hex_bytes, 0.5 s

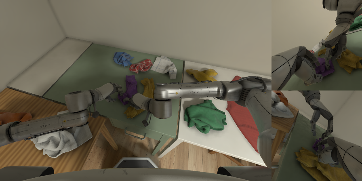R -10 608 328, -17 97 17, -68 -24 69, 0, tips 27 86 102, 31 118 131, 5 43 70, -11 41 64. L -104 556 368, 27 92 28, -64 39 -66, 28, tips 15 -28 134, 25 -73 135, 6 -73 135, -12 -73 131. Base. Head 0 53. Camera 1390, 0 80 59, 100 0 0

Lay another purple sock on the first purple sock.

800800800800800800FFF80080080080780680C80080080080080080081C7F59427777BE747BA3800800800800800800800800800800800800800800800800800
